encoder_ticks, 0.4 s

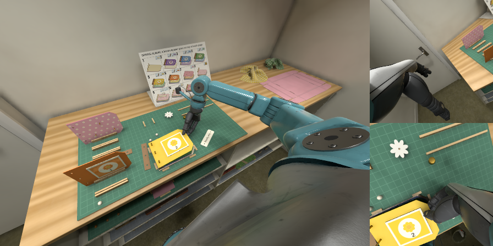R joints 47 56 -41 98 80 -95 106, 441 -276 50, -23 76 -61, 12 -60 -79, 3, tips 16 37 124, 21 56 126, 6 56 126. L joints 25 83 33 123 92 -104 30, 361 417 363, 0 0 -100, -100 0 0, 96, tips 15 12 123, 21 -106 124, 4 -106 125. Torso joints 287. Base. Head -37 47. Camera 140 -48 521, 54 -41 -73, -60 -80 0
2578,2680,1585,3166,2959,966,3259,3,16,37,124,21,56,126,6,56,126,2336,2995,2422,3445,3091,862,2389,96,15,12,123,21,-106,124,4,-106,125,287,0,0,2048,1628,2583

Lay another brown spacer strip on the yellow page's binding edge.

2581,2701,1594,3158,2961,973,3161,5,16,38,124,21,57,126,6,57,126,2336,2995,2422,3445,3090,862,2389,96,15,12,123,21,-106,124,4,-106,125,287,0,0,2048,1628,2583
